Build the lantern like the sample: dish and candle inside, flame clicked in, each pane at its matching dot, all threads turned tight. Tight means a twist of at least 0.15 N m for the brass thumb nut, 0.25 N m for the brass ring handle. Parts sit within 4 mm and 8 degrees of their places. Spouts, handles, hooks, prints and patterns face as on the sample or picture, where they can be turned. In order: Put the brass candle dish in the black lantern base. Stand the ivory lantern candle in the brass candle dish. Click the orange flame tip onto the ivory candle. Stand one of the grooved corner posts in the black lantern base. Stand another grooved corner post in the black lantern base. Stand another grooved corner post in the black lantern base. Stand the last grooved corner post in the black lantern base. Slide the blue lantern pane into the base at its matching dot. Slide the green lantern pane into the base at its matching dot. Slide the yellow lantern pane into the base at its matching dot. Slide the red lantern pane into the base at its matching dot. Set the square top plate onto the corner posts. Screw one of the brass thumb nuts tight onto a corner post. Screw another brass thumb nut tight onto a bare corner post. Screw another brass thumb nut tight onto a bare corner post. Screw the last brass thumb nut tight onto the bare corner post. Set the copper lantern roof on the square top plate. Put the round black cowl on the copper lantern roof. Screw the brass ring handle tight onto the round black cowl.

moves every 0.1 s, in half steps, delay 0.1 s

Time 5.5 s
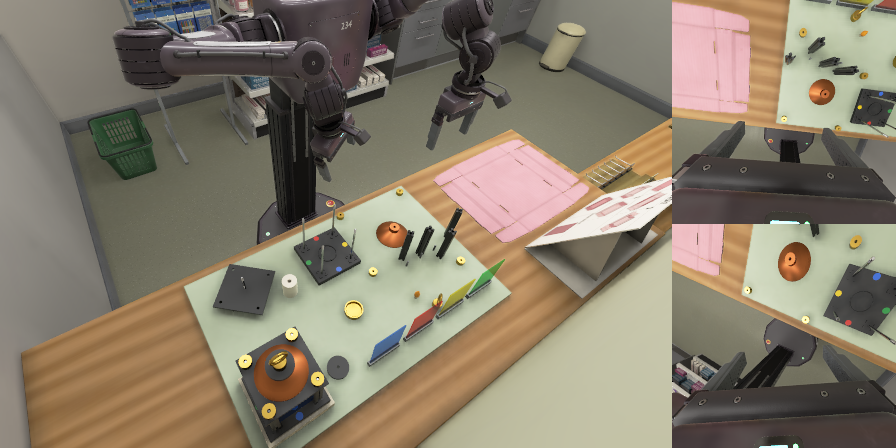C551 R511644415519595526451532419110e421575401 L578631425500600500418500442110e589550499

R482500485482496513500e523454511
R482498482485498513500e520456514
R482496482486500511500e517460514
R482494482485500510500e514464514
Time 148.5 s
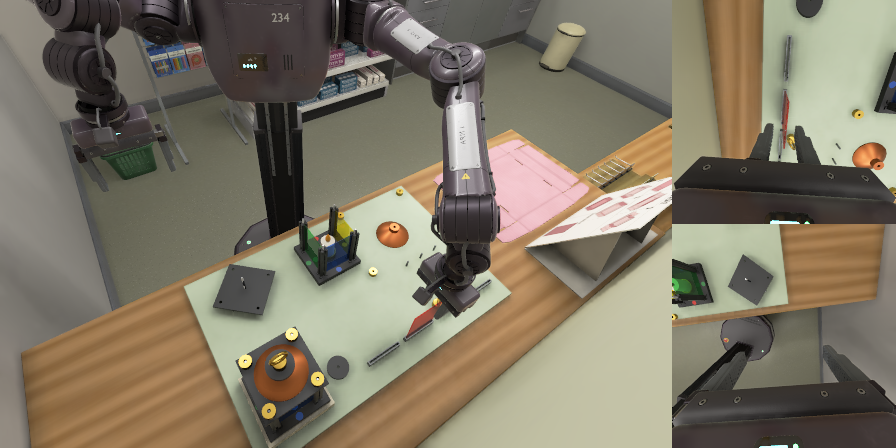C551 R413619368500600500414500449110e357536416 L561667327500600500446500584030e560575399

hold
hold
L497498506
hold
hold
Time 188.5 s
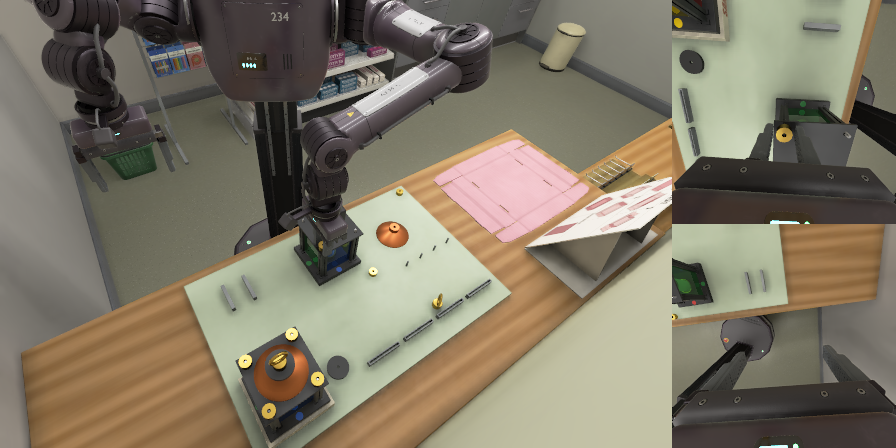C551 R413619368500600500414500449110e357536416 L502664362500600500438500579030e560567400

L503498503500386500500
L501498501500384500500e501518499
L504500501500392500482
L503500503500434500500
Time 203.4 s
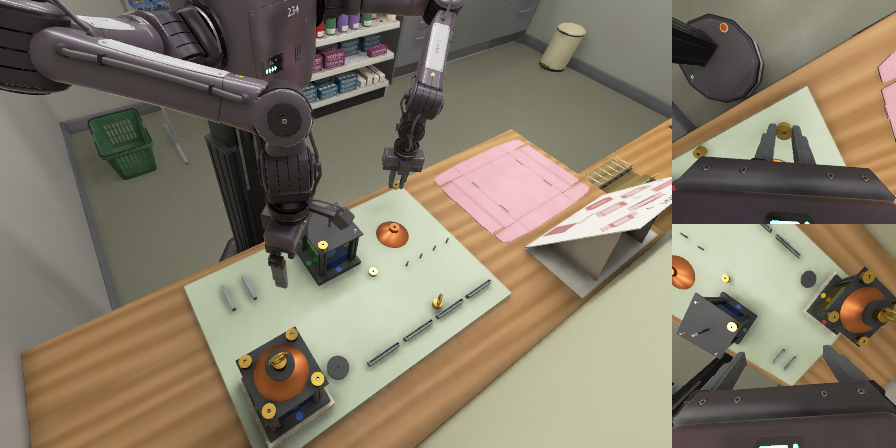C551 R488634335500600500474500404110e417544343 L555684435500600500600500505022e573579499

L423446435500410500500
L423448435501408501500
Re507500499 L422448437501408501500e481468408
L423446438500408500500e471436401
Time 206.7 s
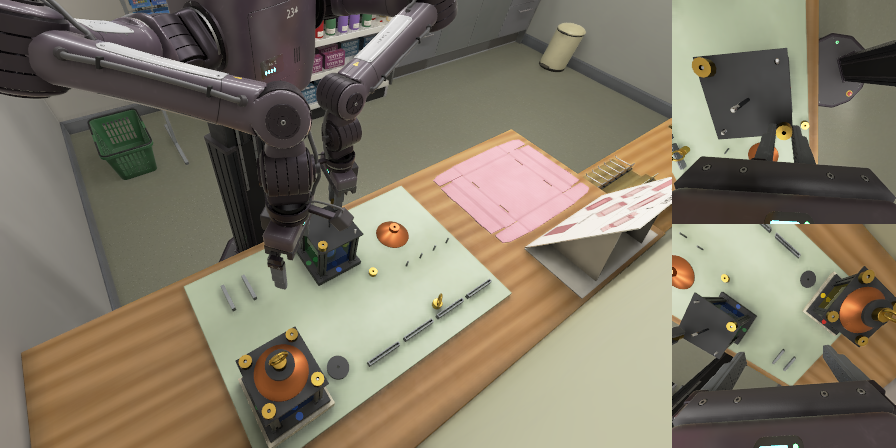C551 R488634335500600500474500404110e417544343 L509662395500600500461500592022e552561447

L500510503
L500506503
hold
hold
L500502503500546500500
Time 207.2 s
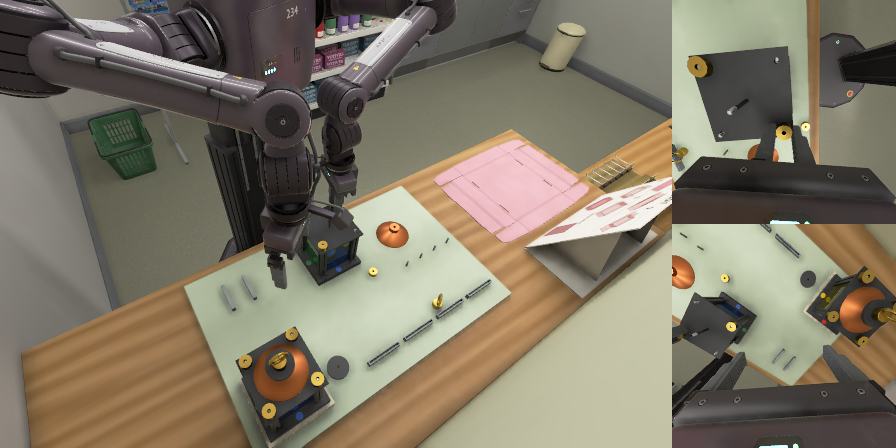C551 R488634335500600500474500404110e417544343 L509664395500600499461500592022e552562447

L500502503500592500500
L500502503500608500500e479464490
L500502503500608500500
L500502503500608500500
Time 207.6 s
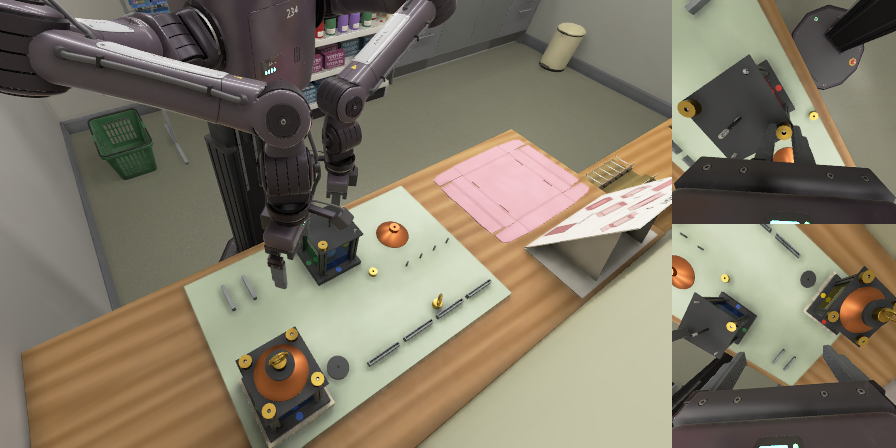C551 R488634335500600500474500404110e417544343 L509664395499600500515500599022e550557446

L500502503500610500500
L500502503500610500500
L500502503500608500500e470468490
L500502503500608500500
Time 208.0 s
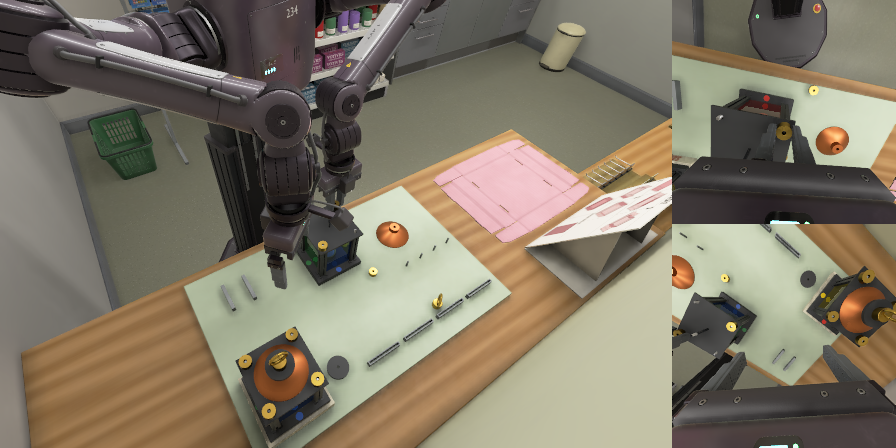C551 R488634335500600500474500404110e417544343 L509664395500600500583500555022e545551444

L500502503500610500500
L500502503500610500500e484488493
L500502503500608500500e496500496
L500502503500608500500e497502497
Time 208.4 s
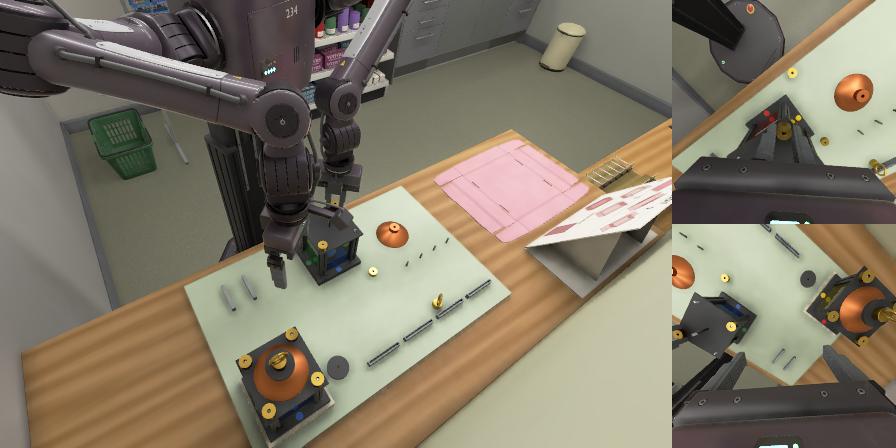C551 R488634335500600500474500404110e417544343 L509664395500600501597500475022e540545443

L500502503500610500500e497502497
L500502503500610500500e503506497
L500502503500608500500e500502497
L500502503500608500500e499502499
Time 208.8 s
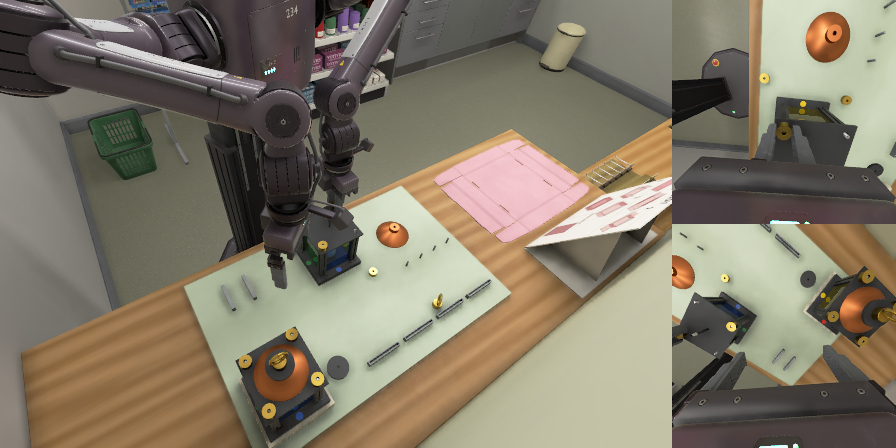C551 R488634335500600500474500404110e417544343 L509664395501600500547500412022e540545443

L501502504500608500500e503506500
L500502503500608500500
L500502503500602500510
L500502503500564500508
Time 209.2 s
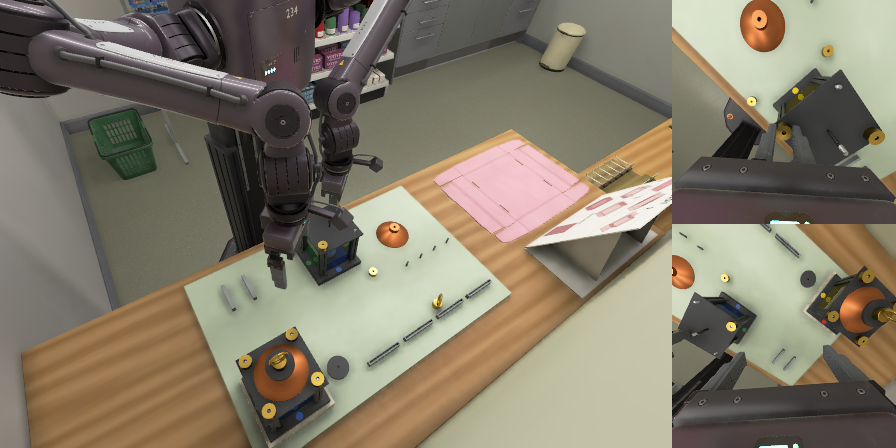C551 R488634335500600500474500404110e417544343 L509664395501600500467500406022e539543443

L500502503500522500500
hold
L500498503500492500500
L500498503500454500500
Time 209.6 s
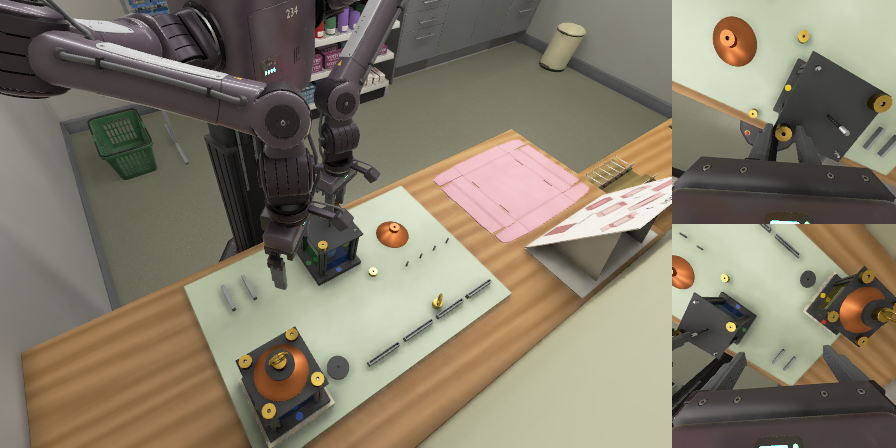C551 R488634335500600500473500404110e417544343 L509664395501600500442500419032e536542443

L499498504500412500500
L500498503500394500500
L501500501500392500500
L500500503499392499500
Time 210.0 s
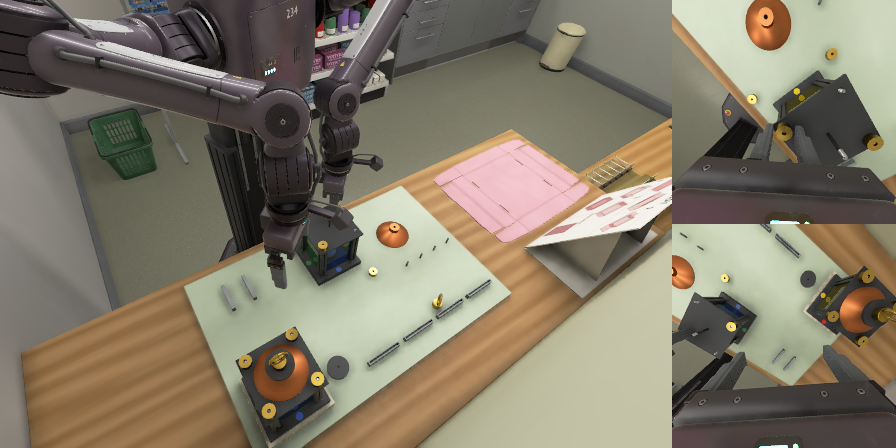C551 R488634335500600500474500404110e417544343 L509664395500600501494501400030e541546443

L499498504499392499500
L500498503500392500500
L500500503500392500500
L500500503500392500500
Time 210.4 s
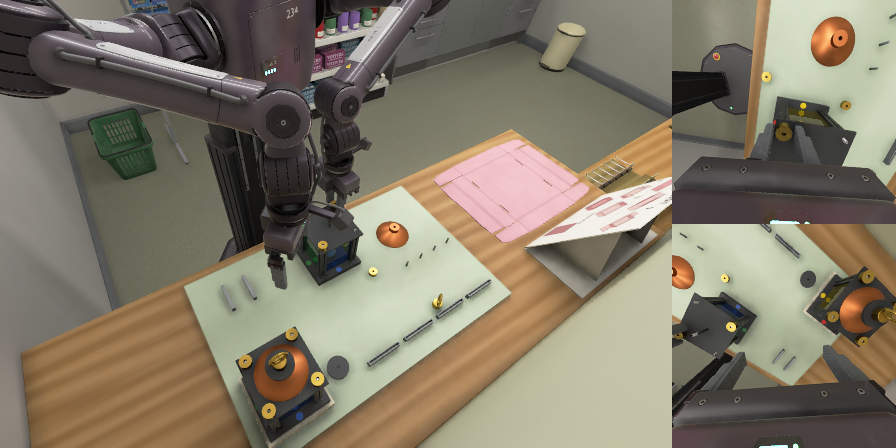C551 R488634335500600500474500404110e417544343 L509664395500600501570500429030e547554445

L500500503500400500488
L500498503500438500500
hold
L499498501500498500500
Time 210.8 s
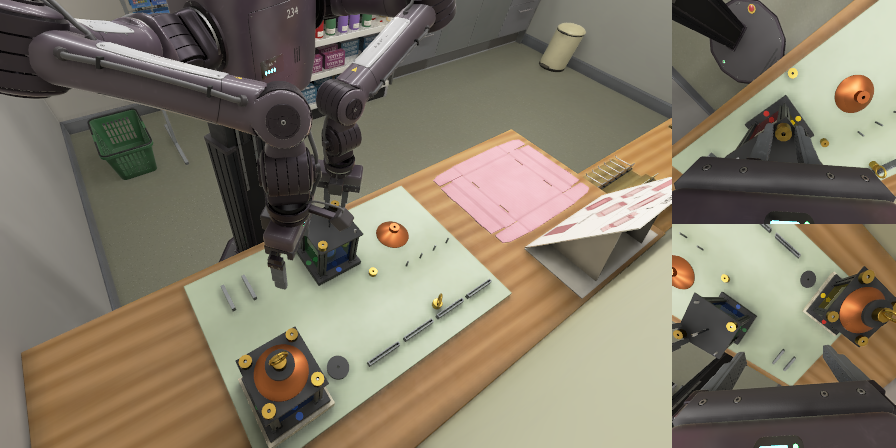C551 R488634335500600500474500404110e417544343 L509664395500600501599500489030e551561446

hold
L500500503
L500500503499508499500
L500500503499546499495
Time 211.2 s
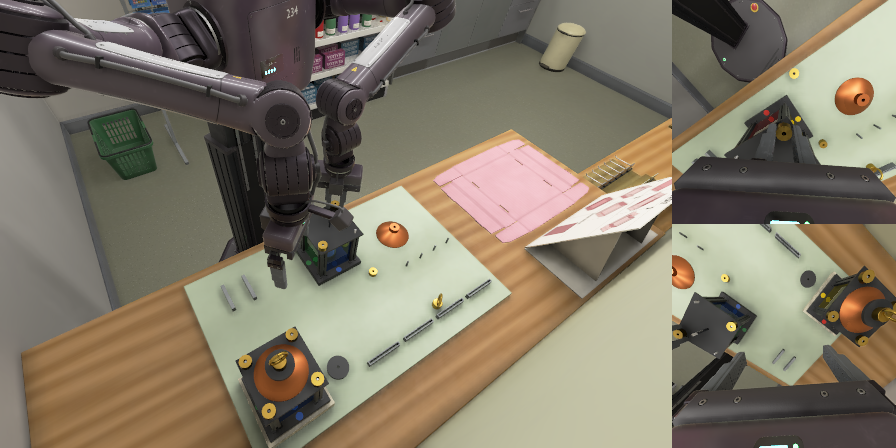C551 R488634335500600500474500404110e417544343 L509664395500600501600501490022e551561446

L500500503500588500500
L500500503500606500500e476462490
L500500503499608499500
L500500503500608500500
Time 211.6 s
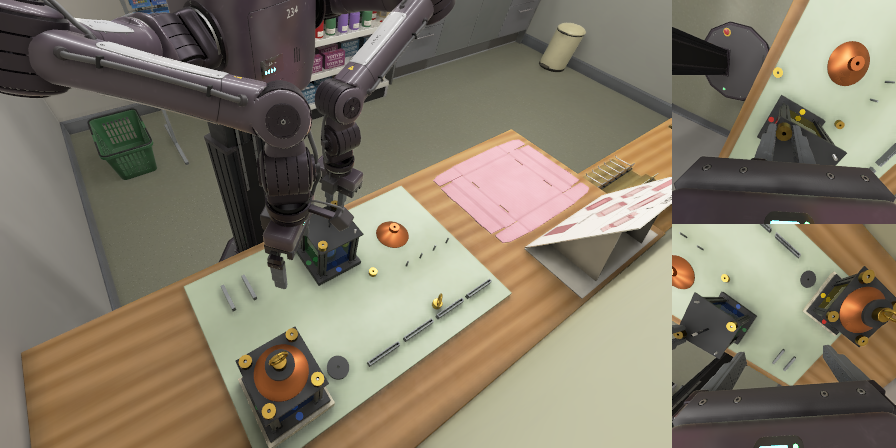C551 R488634335500600500474500404110e417544343 L509664395500600501579500439022e548555445

L500500503500608500500
L500500503499608501500
L500500503499608501500
L500500503499608501500
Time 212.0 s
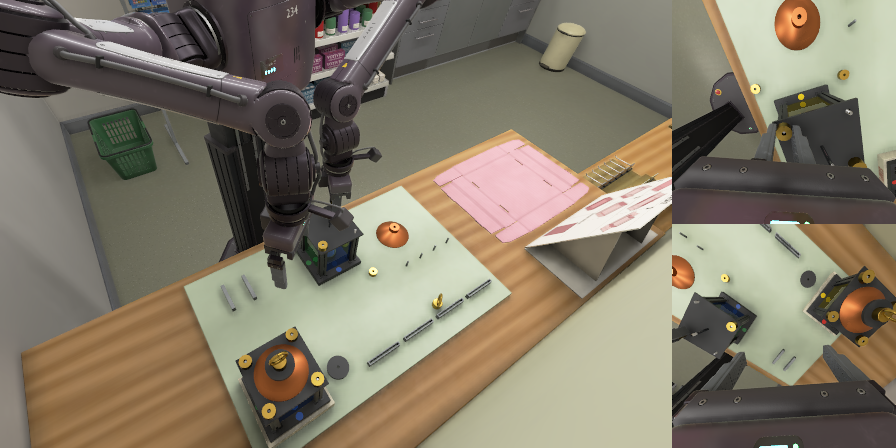C551 R488634335500600500474500404110e417544343 L509664395501600501508501400022e543548444

L500498503499602501510
L500498503499562501508
L500498503499520501500
hold
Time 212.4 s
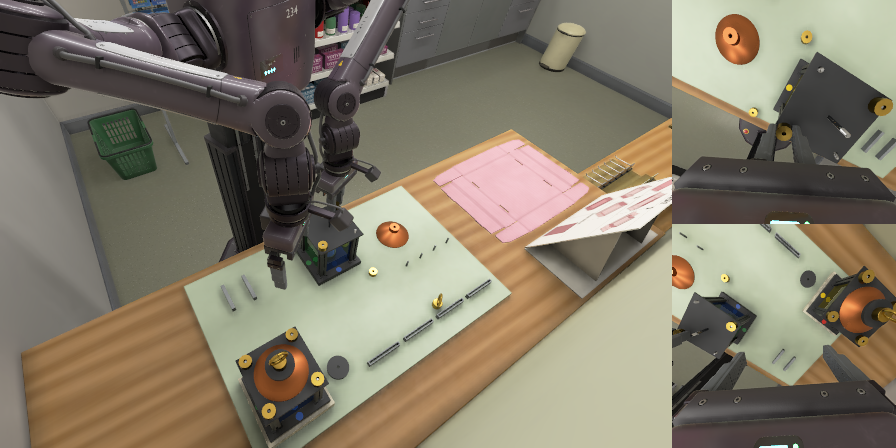C551 R488634335500600500473500404110e417544343 L509664395501600500443501418022e537543443

hold
hold
hold
hold
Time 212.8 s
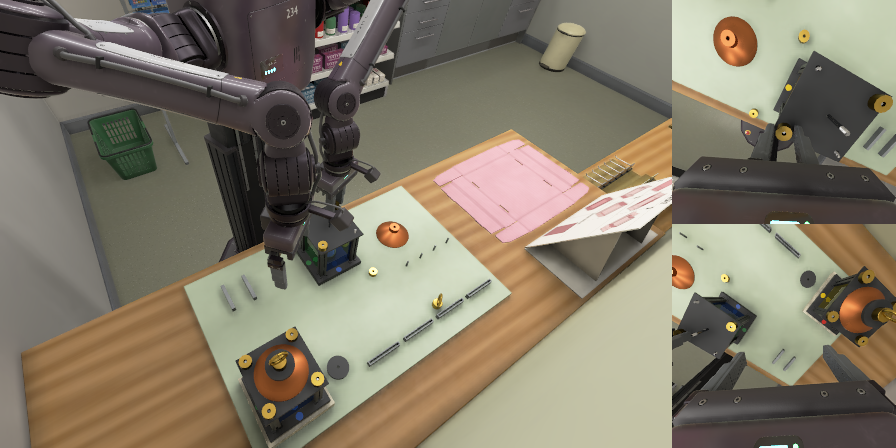C551 R488634335500600500474500404110e417544343 L509664395500600500442500419030e537542443

L500500503500492500500
L499500501500452500500
L499498501499408499500
L500498503500388500500
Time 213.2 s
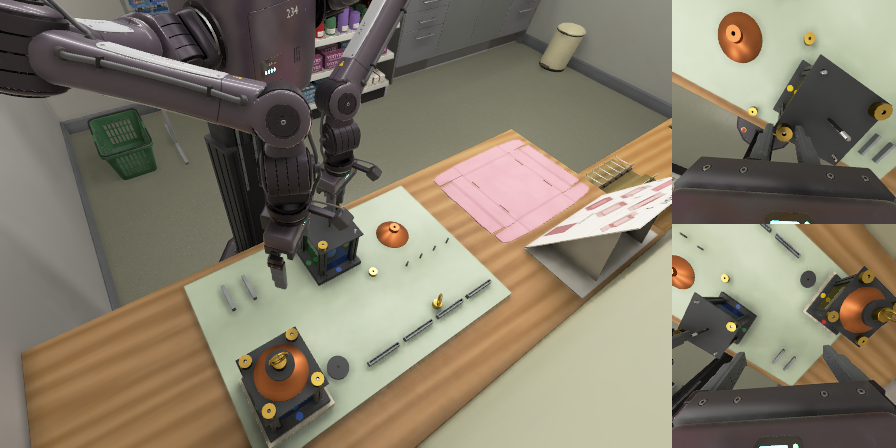C551 R488634335500600500474500404110e417544343 L509664395500600500456500410030e539544443

L500500503500386500500
L500500503500386500500
L499498501500384500500e520534503
L499498504500384500500
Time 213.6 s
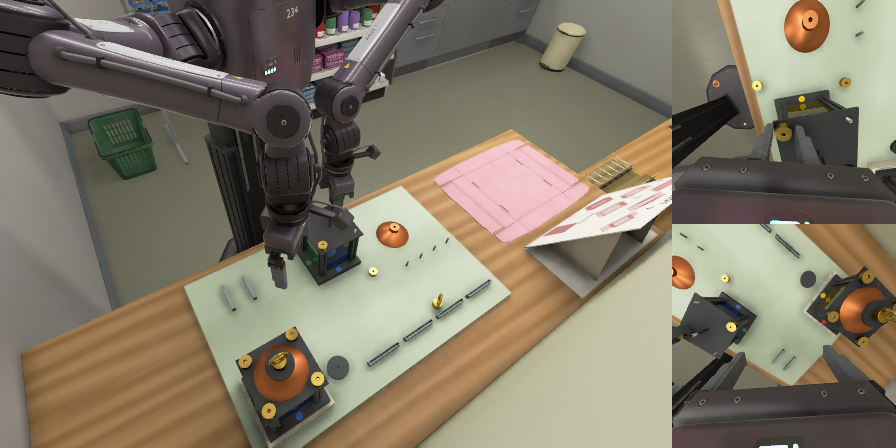C551 R488634335500600500474500404110e417544343 L509664395500600500540500408030e546552444

L500500503500386500500
L500500503500386500500
L500500503501386499500
L500498503501386499500
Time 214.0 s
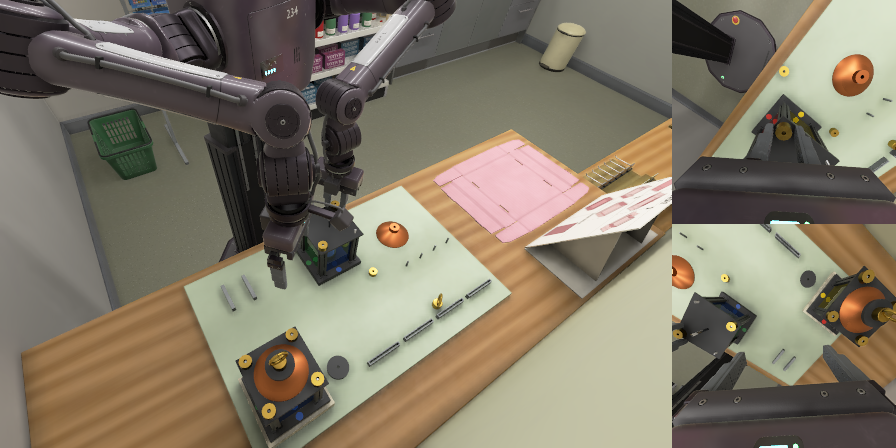C551 R488634335500600500473500404110e417544343 L509664395500600501596501473030e550560446

L500498503500384500500e510528504
L500500503499386499500e504514501
L499500504499386499500e504510501
L499498504500386500500e503508500
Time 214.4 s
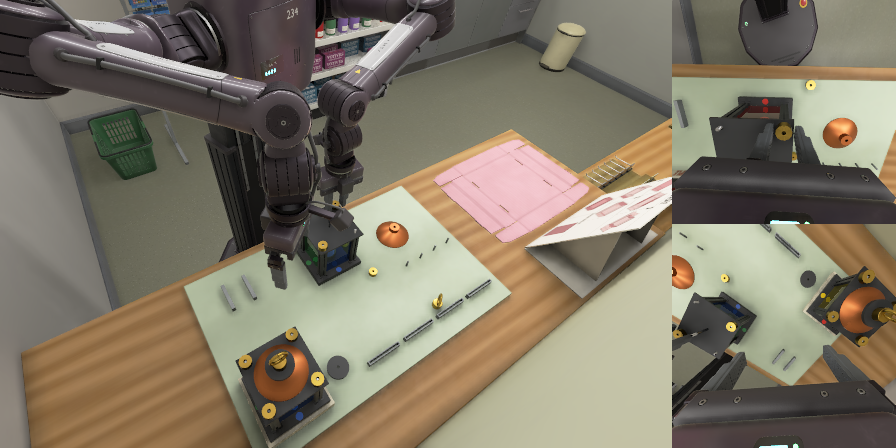C551 R488634335500600500474500404110e417544343 L509664395500600500582500558030e553566447

L499498504500386500500e499500499
L500498503500384500500e494492497
L500498503500384500500e500504500
L500498503500386500500e499502499
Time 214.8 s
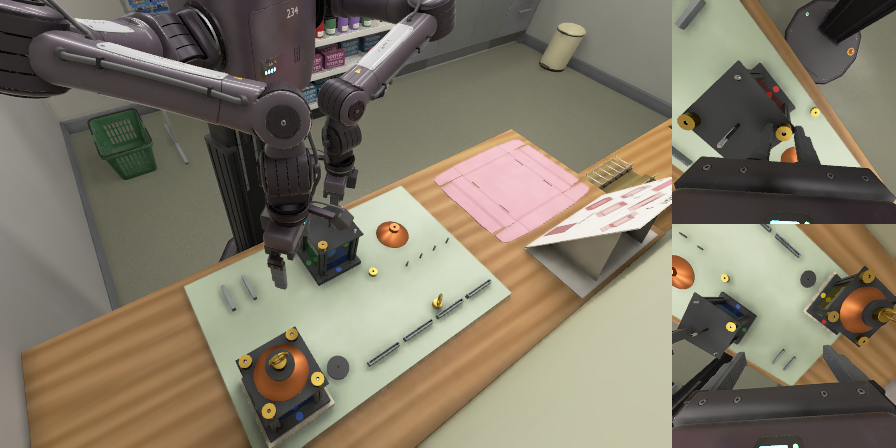C551 R488634335500600500473500404110e417544343 L509664395499600500507500600030e553565447

L499500504500386500500e503506500
L499500504500384500500e497500497
L500500503500384500500e497500497
L500498503500386500500e499498499
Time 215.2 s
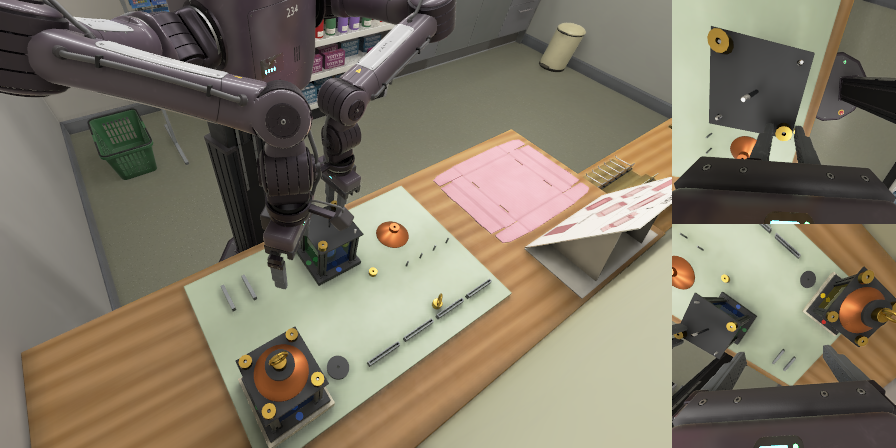C551 R488634335500600500474500404110e417544343 L509664395500600499427500568030e553566447

L499498504500386500500e503508500
L499498504500386500500
L500498503500392500488e499506499
L500500503500434500500
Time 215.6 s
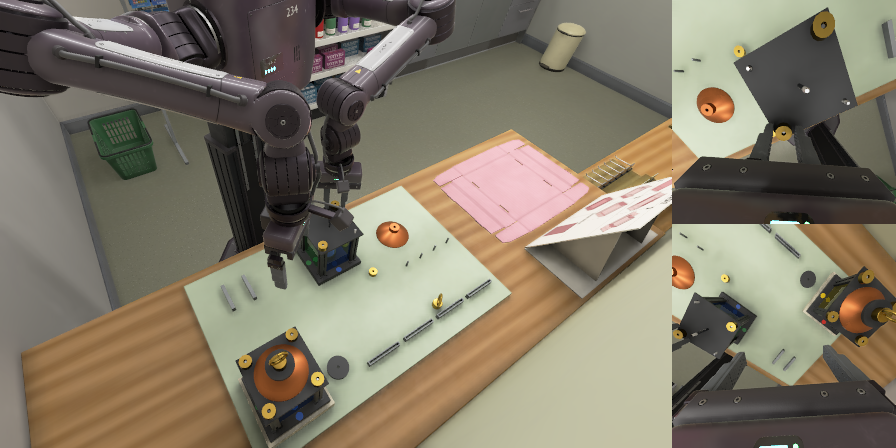C551 R488634335500600500474500404110e417544343 L509664395500600500401500487030e554569447

L499498501500478500500
hold
hold
hold
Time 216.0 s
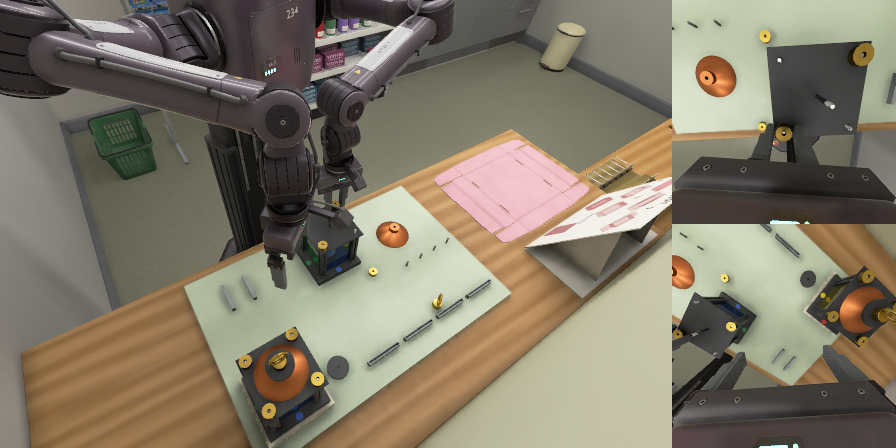C551 R488634335500600500474500404110e417544343 L509664395501600500409501459022e553568447

hold
L500500503499500501495
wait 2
L500500503499550501500e494480497
L500500503499598501500
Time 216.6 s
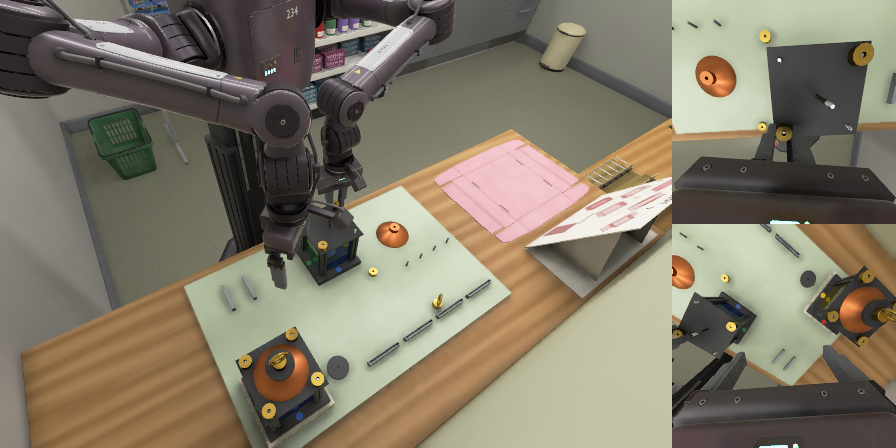C551 R488634335500600500474500404110e417544343 L509664395500600500407500464022e554568447

L500500503499614501500
L500500503499616501500e487468496
L500500503499614501500
L500498503500614500500
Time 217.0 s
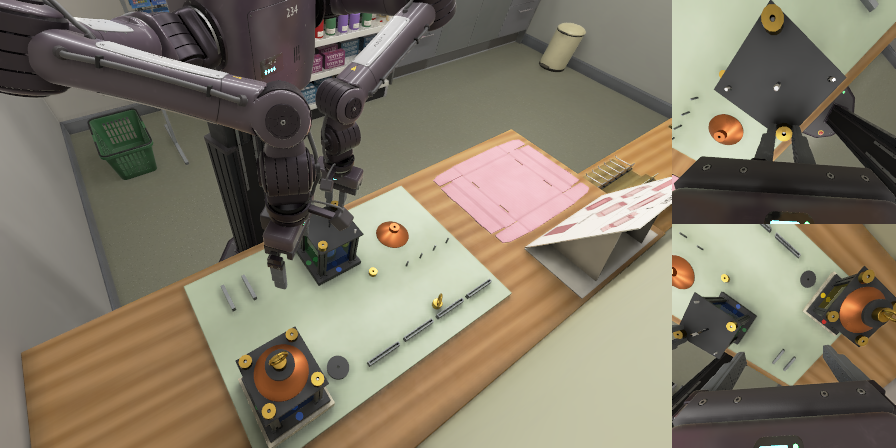C551 R488634335500600500474500404110e417544343 L509664395500600500412500548022e551560446

L500498503500614500500e480466494
L500498503500614500500
L500498503500616500500e476466493
L501498501500616500500
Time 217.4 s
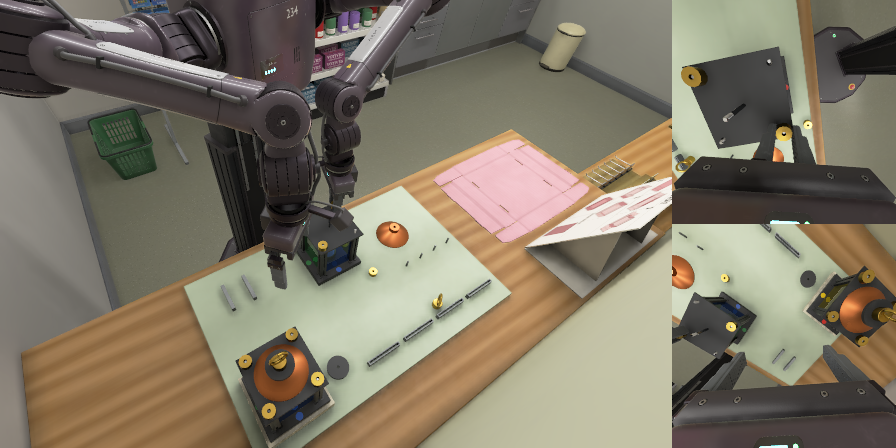C551 R488634335500600500473500404110e417544343 L509664395500600500482500598022e547553445

L501498501500614500500e469466492
L501498501500614500500
L501498501500614500500e483484494
L501498501500614500500e497500497
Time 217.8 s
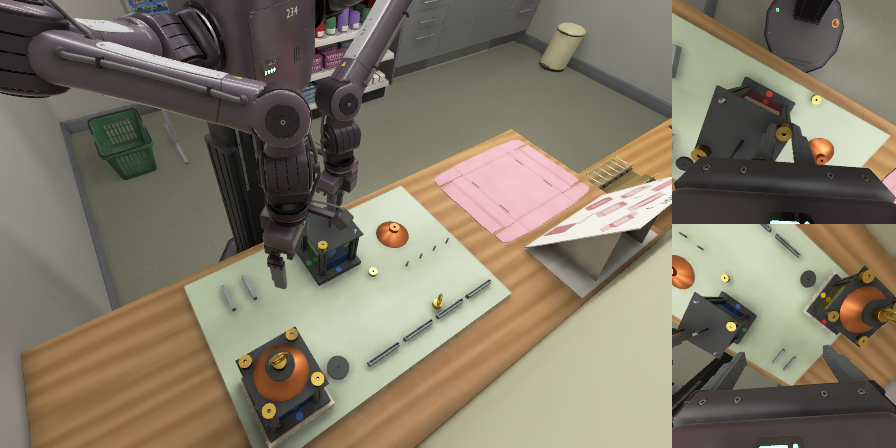C551 R488634335500600500474500404110e417544343 L509664395500600500565500576022e540545443

L500498500500614500500e499504496
L499498501500616500500e500504497
L499498501500616500500e501504499
L499498501500614500500e500504497
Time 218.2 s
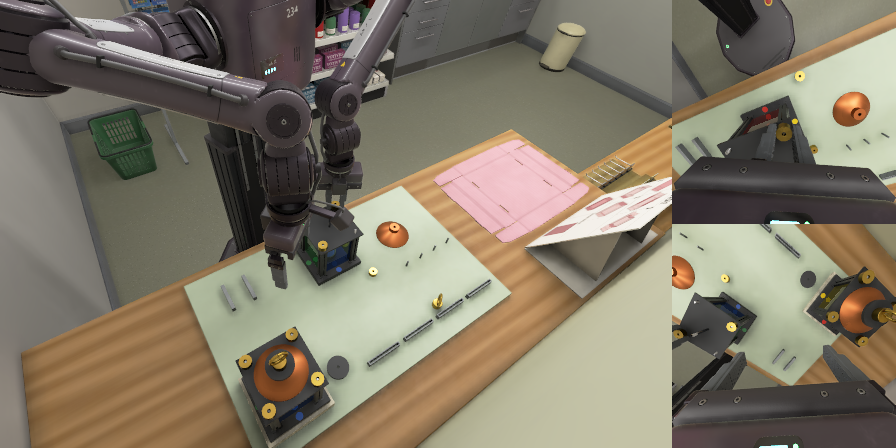C551 R488634335500600500474500404110e417544343 L509664395500600500600500498022e540545443

L499498501500614500500e497502497
L499498501500614500500e494498497
L499498501500616500500e497500497
L497498503500616500500e501504499
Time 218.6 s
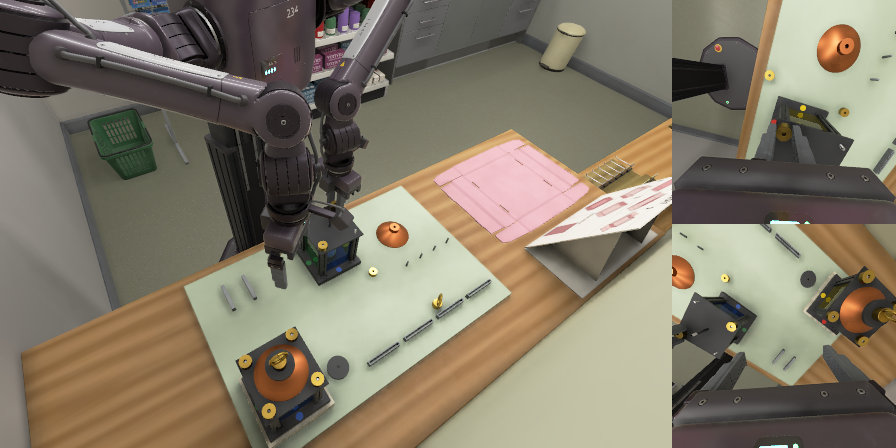C551 R488634335500600500474500404110e417544343 L509664395501600500562500422022e540545443

L497498503500616500500e503506500
L497498503500614500500e499500499
L497498503500614500500
L497498503500608500510
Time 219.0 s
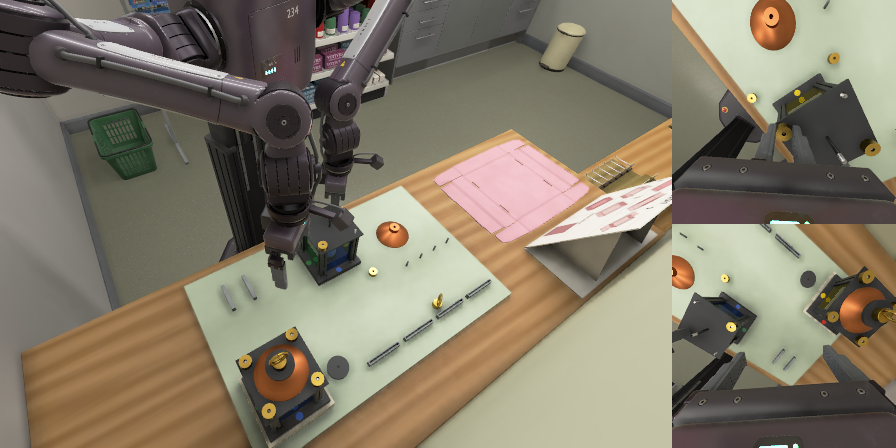C551 R488634335500600500474500404110e417544343 L509664395501600500479500402022e540545443

L499498504500566500508
L499498504500522500500
hold
L500498503500492500500
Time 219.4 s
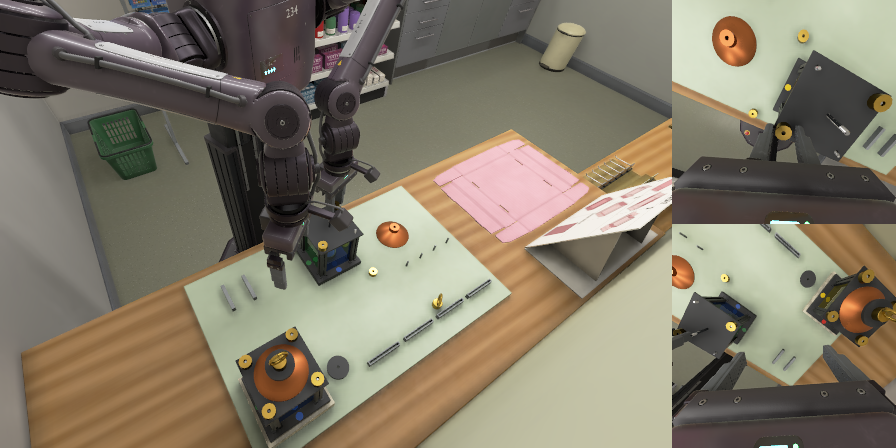C551 R488634335500600500473500404110e417544343 L509664395500600500441500419030e536541442

L500498503500450500500
L500498503500406500500
L500500503500388500500
L500500503500386500500
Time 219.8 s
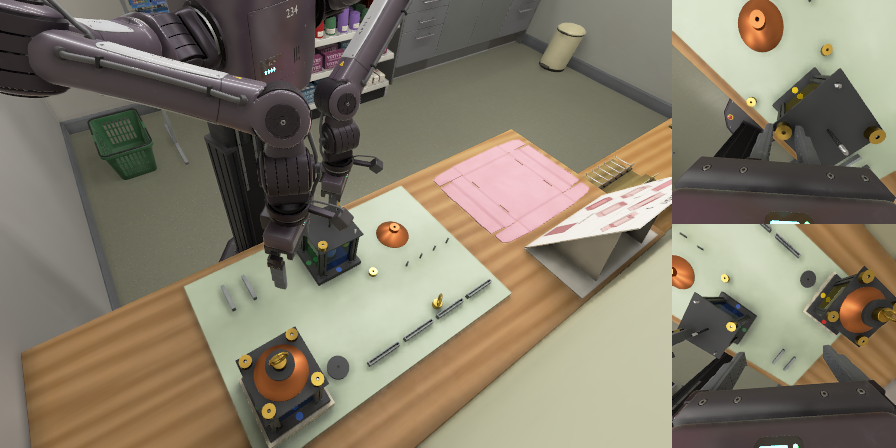C551 R488634335500600500474500404110e417544343 L509664395500600500486500401030e539544443

L500498503500386500500
L500498503500386500500
L500500503500384500500
L500500503501384499500
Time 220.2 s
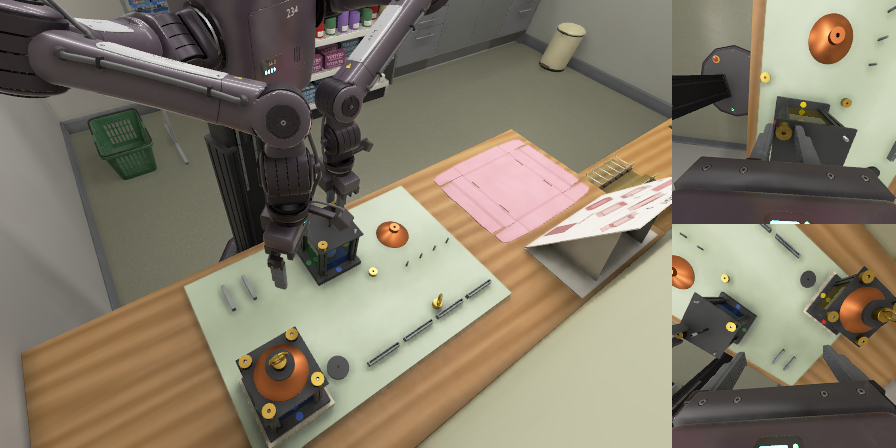C551 R488634335500600500474500404110e417544343 L509664395500600500568500426030e546552444

L500498503501386499500e513530501
L500498503499386499500
L500500503499386499500
L500500503500386500500
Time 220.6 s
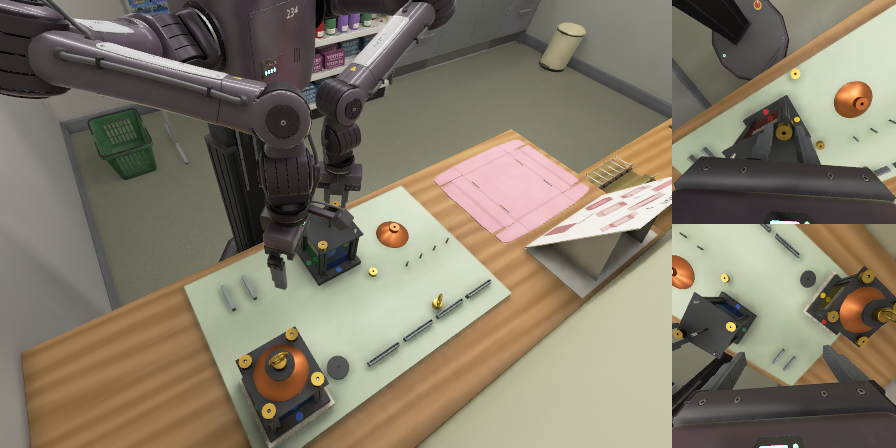C551 R488634335500600500474500404110e417544343 L509664395500600500600500506030e550560446

L500498503500386500500
L500498503500386500500e504512501
L500500503500384500500e499502499
L499498504500384500500e500500500
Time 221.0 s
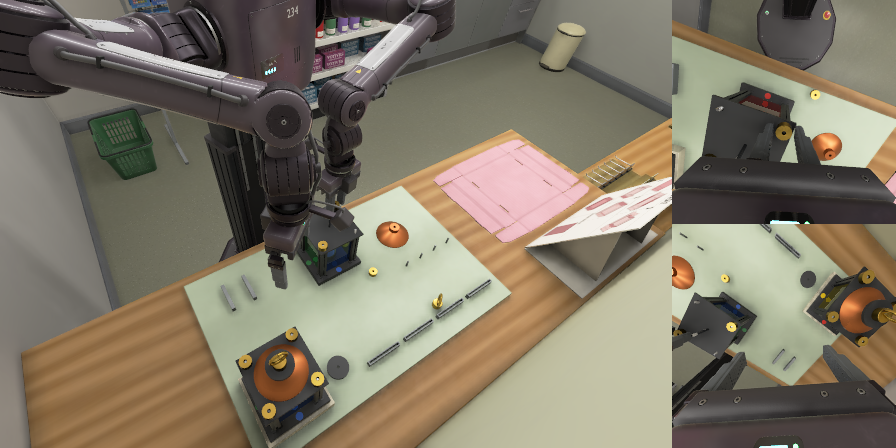C551 R488634335500600500474500404110e417544343 L509664395499600500559500581030e553566447

L499498504500386500500e500504500
L500498503500386500500e499500499
L500500503500386500500e497502497
L500498503500384500500e497498497
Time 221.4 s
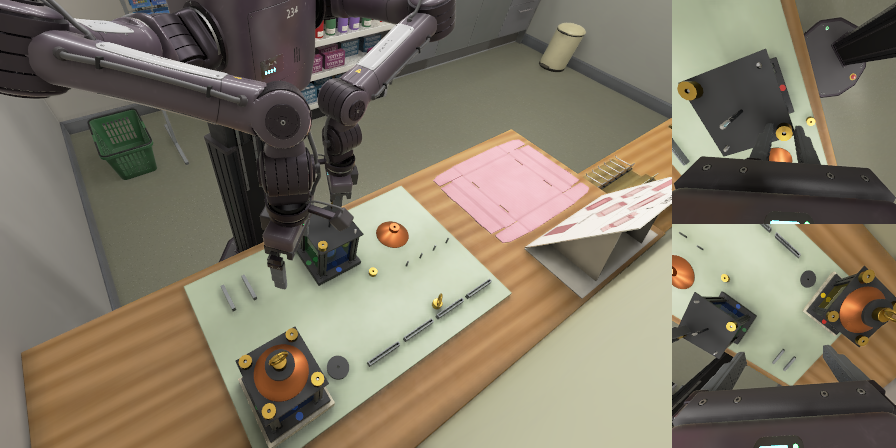C551 R488634335500600500474500404110e417544343 L509664395499600500474500597030e553566447

L499498504500384500500e499504499
L499498504500386500500e499500499
L499500504500386500500e496498496
L499500504500386500500e496498496
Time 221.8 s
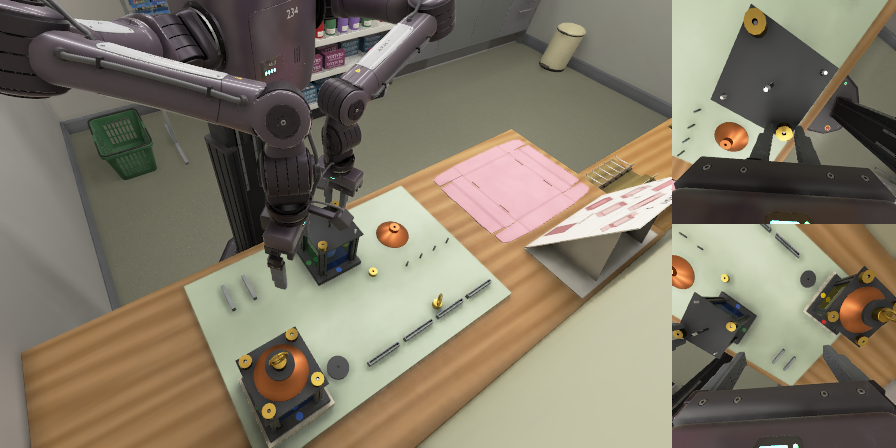C551 R488634335500600500474500404110e417544343 L509664395500600499409500541030e553566447

L499500504500384500500
L500498503500392500483
L500498503500434500500
hold
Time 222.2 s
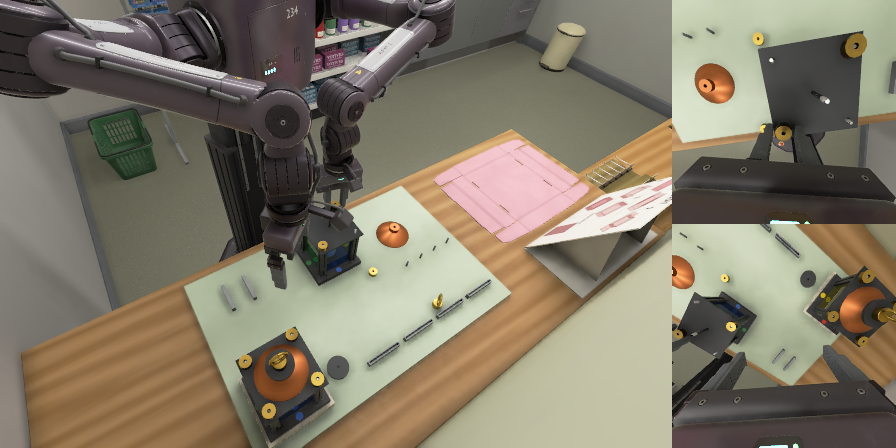C551 R488634335500600500473500404110e417544343 L509664395500600500407500462030e554569447

hold
L500500503500500500500
hold
hold
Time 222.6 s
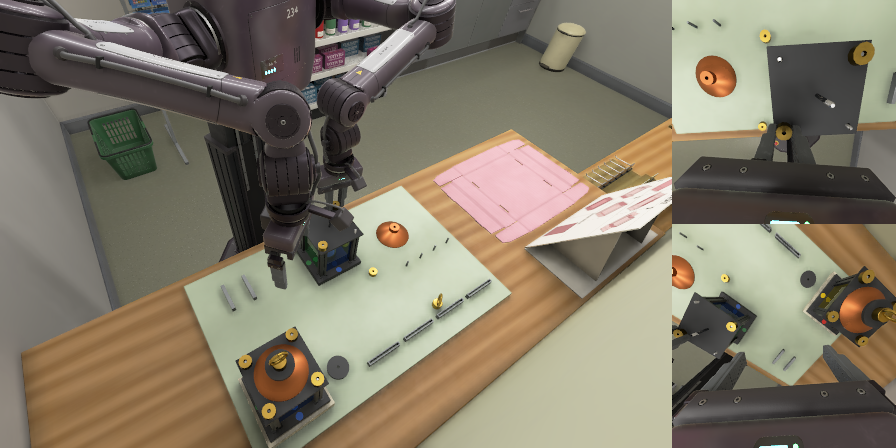C551 R488634335500600500474500404110e417544343 L509664395501600500409500459022e554570447

hold
L500500503499546501500e494482497
L500500503499592501500
L500500503500606500500
L500500503500602500500
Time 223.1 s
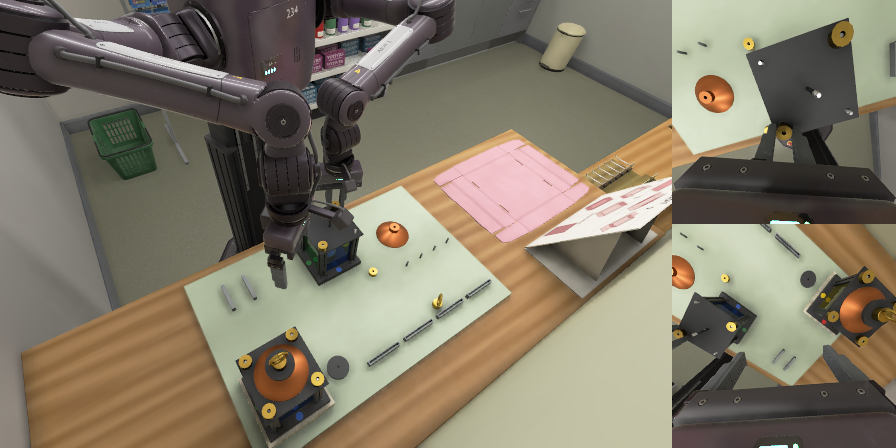C551 R488634335500600500474500404110e417544343 L509664395500600500400500492021e553566447

L500498503499576501500e491476497
L500498503500550500500
L499498501500538500500
L499498501500534500500
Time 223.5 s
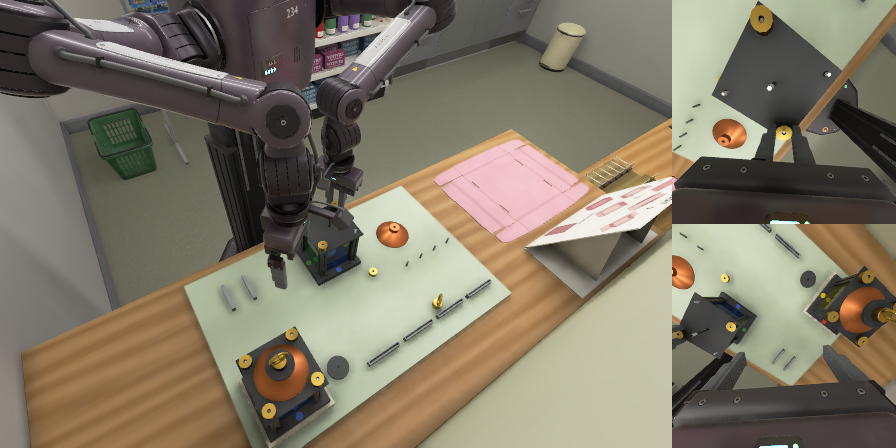C551 R488634335500600500474500404110e417544343 L509664395500600500413501550021e552561446

L499498501500534500500
L500498503500540500500
L500498503500566500500e491482497
L499498501501588501500
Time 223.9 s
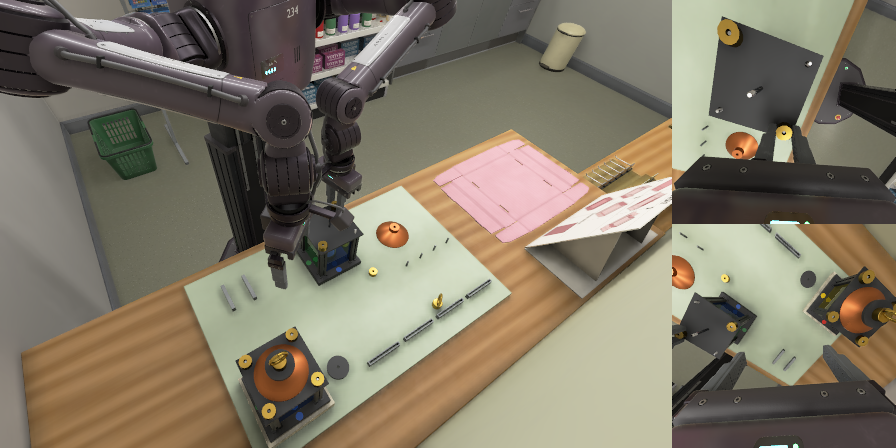C551 R488634335500600500474500404110e417544343 L509664395500600499431501572021e551559446

L499498501501574501500e486476494
L500498503500550500500
L500498503500538500500
L500498503501534501500
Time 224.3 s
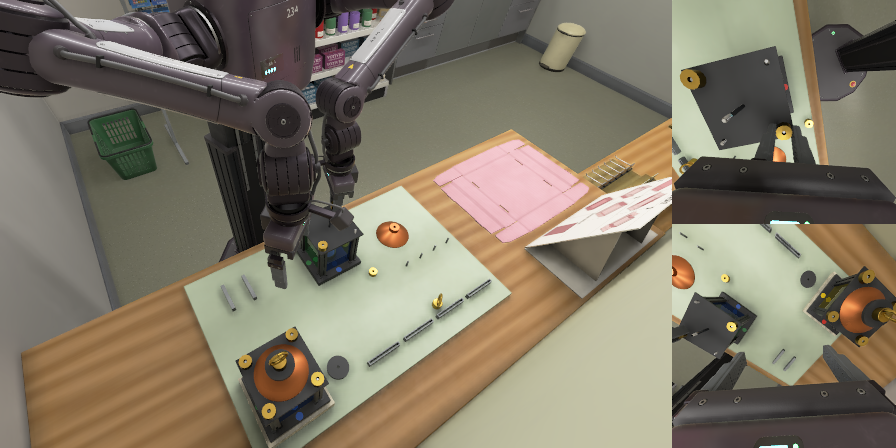C551 R488634335500600500474500404110e417544343 L509664395500600500478500598021e548554445

L500498503501534501500
L500498503500540500500
L499498501500566500500e482478493
L499498501500592500500
